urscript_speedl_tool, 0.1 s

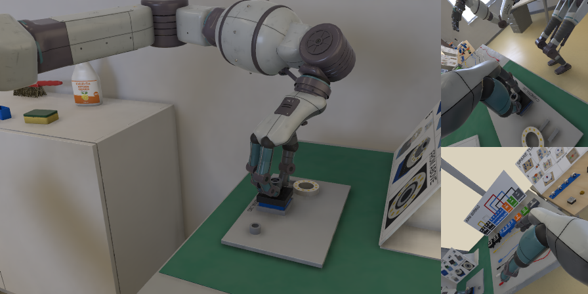R -281 125 79, 65 36 67, 56 36 -74, 119, tips 21 -14 152, 30 130 154, 6 130 155. L 91 342 681, 0 100 2, 72 -1 69, 23, tips 21 -36 153, 35 -81 155, 8 -78 153. Camera 406, -1 37 93, 100 4 0

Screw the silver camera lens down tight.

speedl(in_tool([0.001, 0.000, 0.002, 0.00, 0.00, 0.00]), a=5) # right
rq_move(0) # right
set_thumb([0.000, 0.000, 0.000]) # right
set_index([0.000, 0.000, 0.000]) # right
set_middle([0.000, 0.000, 0.000]) # right
speedl(in_tool([-0.003, 0.004, -0.003, -0.01, 0.02, -1.90]), a=5) # left
rq_move(192) # left
set_thumb([0.000, 0.000, 0.000]) # left
set_index([-0.003, 0.020, -0.004]) # left
set_middle([0.000, -0.011, 0.003]) # left
